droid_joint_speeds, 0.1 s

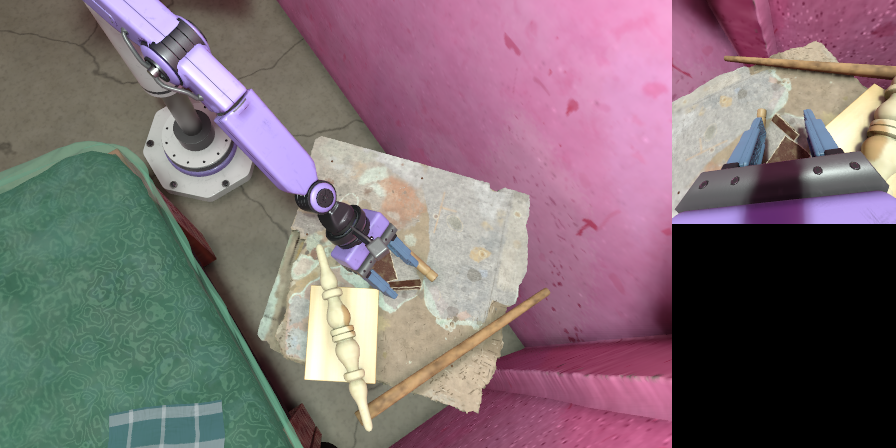R joints -15 -48 98 31 -94 -4 -89, 426 639 762, 29 71 -64, 92 -38 0, 54. Camera 591 559 1639, -25 -4 -97, -21 98 1

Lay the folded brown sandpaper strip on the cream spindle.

[-1.16, 1.43, 0.13, -0.02, -0.20, -0.21, 0.03, 0.59]
